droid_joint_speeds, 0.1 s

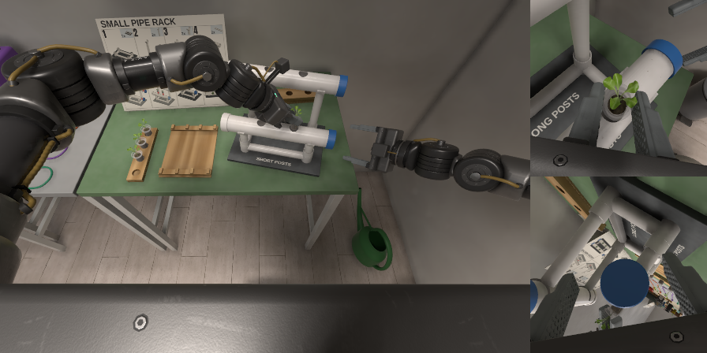R joints 53 63 -87 107 -2 -1 11, 558 -248 127, 60 68 -42, -68 14 -72, 80. L joints 81 15 -91 89 -40 -9 -94, 595 -80 194, 25 -67 -69, -94 -35 0, 26. Torso joints 833. Base. Head 0 59. Camera 118 0 664, 52 0 -85, 0 -100 0

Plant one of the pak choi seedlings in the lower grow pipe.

[0.00, 0.00, 0.00, 0.00, 0.00, 0.00, 0.00, 0.28, -0.12, -0.03, -0.06, -0.09, 0.11, -0.02, -0.12, 0.77, 0.000, 0.000, 0.000, 0.00, 0.00, 0.00]
